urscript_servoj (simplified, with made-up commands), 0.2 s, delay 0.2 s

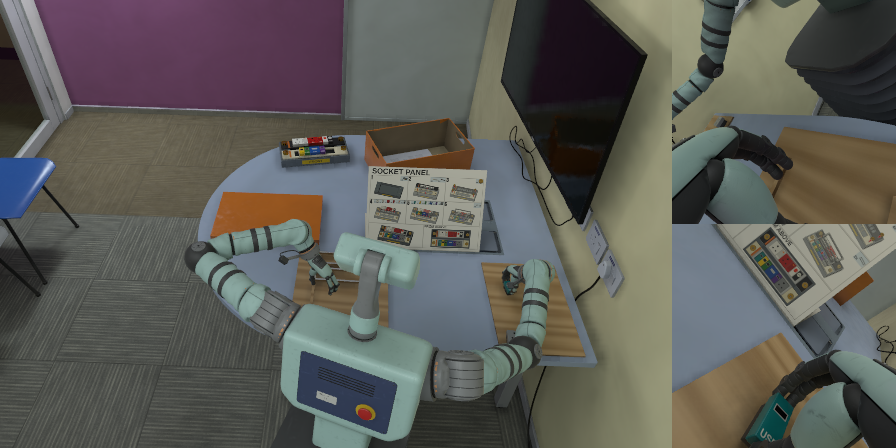R joints 58 42 -12 58 82 -79 -5, 689 -332 38, 0 0 -100, 88 48 0, 38, tips 13 13 104, 20 64 105, 5 64 105. L joints 47 86 -33 126 139 -77 -33, 377 221 130, 0 0 -100, 17 99 0, 54, tips 13 -6 104, 20 -72 106, 5 -73 105. Torso joints 162. Base. Camera -633 -194 1419, 68 25 -68, 36 -93 2
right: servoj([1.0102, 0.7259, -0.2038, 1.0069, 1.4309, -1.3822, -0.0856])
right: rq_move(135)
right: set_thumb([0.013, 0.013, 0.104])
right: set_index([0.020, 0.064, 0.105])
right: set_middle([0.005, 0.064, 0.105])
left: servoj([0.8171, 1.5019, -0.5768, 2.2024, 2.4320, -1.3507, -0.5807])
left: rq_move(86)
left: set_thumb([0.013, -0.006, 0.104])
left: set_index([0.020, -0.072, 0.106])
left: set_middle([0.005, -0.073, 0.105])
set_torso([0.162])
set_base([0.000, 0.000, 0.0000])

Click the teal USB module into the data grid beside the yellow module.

right: servoj([1.0115, 0.7267, -0.2027, 1.0035, 1.4325, -1.3825, -0.0889])
right: rq_move(183)
right: set_thumb([0.017, 0.050, 0.091])
right: set_index([0.018, 0.044, 0.100])
right: set_middle([0.005, 0.045, 0.099])
left: set_middle([0.006, -0.073, 0.105])
set_base([0.000, 0.000, -0.0001])
